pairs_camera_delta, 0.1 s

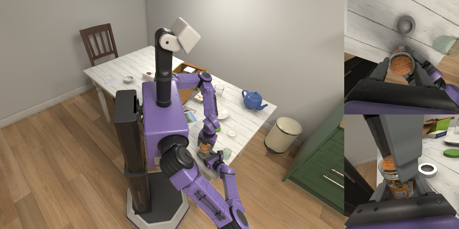R 195 235 1115, -49 -40 78, 87 -33 37, 63. L 197 194 1072, -3 71 70, 84 39 -36, 65. Base. Camera 966, 4 -71 -70

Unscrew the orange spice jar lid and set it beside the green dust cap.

R: position x=+1 y=+0 z=+0 rotation rx=-0.1 ry=+0.2 rz=+0.1 grip=-12 | L: position x=-1 y=+1 z=+1 rotation rx=+1.3 ry=-26.4 rz=-25.9 grip=-12
